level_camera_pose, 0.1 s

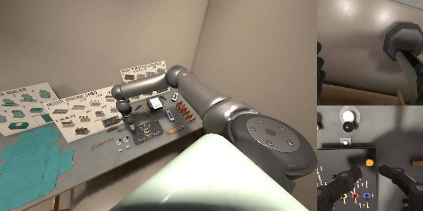R -184 656 378, 1 100 1, -47 0 88, 24, tips 0 -22 145, 23 103 129, 0 20 147, -23 98 133. L -547 356 -135, 0 100 0, 82 0 57, 126, tips 0 76 145, 23 -74 147, 0 -74 147, -23 -74 147. Base. Head -34 49. Camera 739, 0 75 66, 100 0 0
R454664344501600501453500588024t500500500i500500500m500500500r500500500 L363589216500600500582500557126t500500500i500500500m500500500r500500500 B500500500 E500500

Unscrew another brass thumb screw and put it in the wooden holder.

R454666344501600501453500588022t500502499m500496499r500505495
